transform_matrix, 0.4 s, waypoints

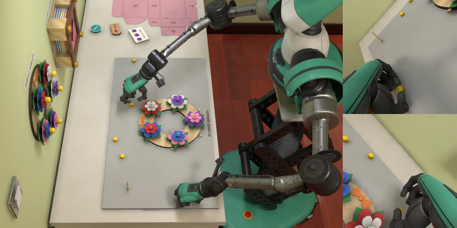R 620 -52 65, 0 1 -100, 95 30 0, 16, tips 18 25 106, 17 69 107, 6 44 74, -10 40 66, -22 39 59. L 413 375 11, 0 0 -100, -97 25 0, 6, tips 18 -31 106, 18 -61 108, 7 -44 69, -10 -40 62, -21 -39 56. Base. Camera 521 1194 1491, -3 -64 -77, -100 1 2
right matrix: -0.297 0.955 0.000 0.620 0.955 0.297 0.013 -0.052 0.012 0.004 -1.000 0.065; gripper: 0.016; thumb: 0.018 0.025 0.106; index: 0.017 0.069 0.107; middle: 0.006 0.044 0.074; ring: -0.010 0.040 0.066; little: -0.022 0.039 0.059
left matrix: -0.250 -0.968 0.000 0.413 -0.968 0.250 0.002 0.375 -0.002 0.001 -1.000 0.011; gripper: 0.006; thumb: 0.018 -0.031 0.106; index: 0.018 -0.061 0.108; middle: 0.007 -0.044 0.069; ring: -0.010 -0.040 0.062; little: -0.021 -0.039 0.056
base: 0.000 0.000 0.000

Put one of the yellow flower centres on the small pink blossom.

right matrix: -0.261 0.965 -0.001 0.637 0.965 0.261 0.014 -0.084 0.014 0.003 -1.000 0.032; gripper: 0.015; thumb: 0.017 0.026 0.106; middle: 0.006 0.044 0.073; little: -0.021 0.039 0.059
left matrix: -0.250 -0.968 -0.001 0.412 -0.968 0.250 0.002 0.370 -0.002 0.001 -1.000 0.019; gripper: 0.003; thumb: 0.017 -0.032 0.105; index: 0.018 -0.057 0.107; ring: -0.010 -0.041 0.061
